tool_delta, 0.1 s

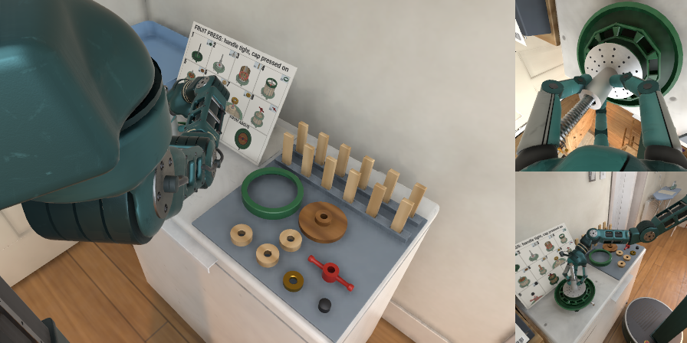R -233 672 857, -45 87 19, 41 39 -82, 31, tips 0 -25 153, 20 12 151, -20 11 152. Base. Camera 789, 1 71 71, 100 -1 0

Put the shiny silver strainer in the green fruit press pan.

R506509523501499500485t500517492i486488494m514487492 B500500500
